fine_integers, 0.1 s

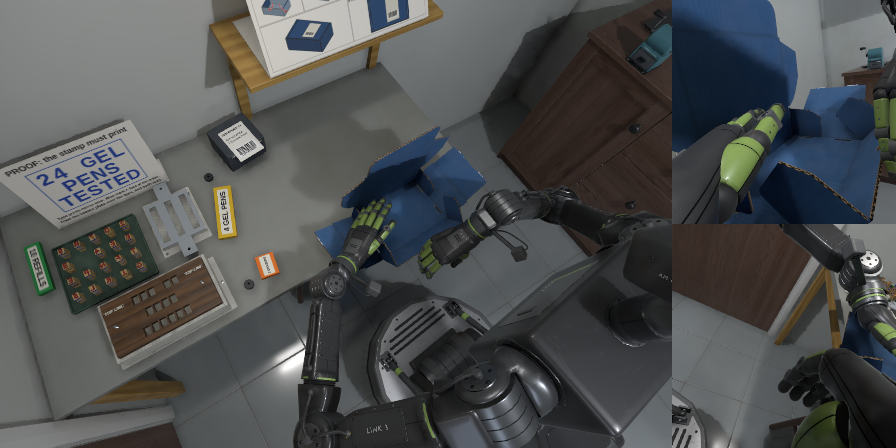R 255 11 784, -15 8 -99, 26 96 4, 60, tips 15 10 124, 21 84 126, 4 85 126, -13 85 122, -28 87 109. L 399 86 776, -13 -67 -73, -63 63 -46, 29, tips 55 -104 74, 27 -144 97, 5 -153 102, -18 -145 97, -38 -122 87. Base. Camera 223 429 1668, 29 -28 -91, -59 -81 6
25550,1059,78387,-3901,-29533,-851,5981,1499,962,12438,2134,8432,12554,416,8454,12560,-1264,8490,12157,-2765,8709,10911,39889,8627,77601,8198,-25040,9011,2936,5536,-10399,7429,2706,-14353,9680,453,-15316,10186,-1754,-14505,9711,-3837,-12175,8707,0,0,0

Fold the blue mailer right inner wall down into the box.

26807,994,77849,-3870,-29533,-871,5981,1466,974,12439,2136,8414,12554,411,8389,12528,-1269,8540,12156,-2765,8712,10910,39802,8637,77038,8293,-24727,8738,2970,5580,-10429,7488,2705,-14328,9626,478,-15350,10161,-1795,-14491,9768,-4495,-11897,8767,2,1,1
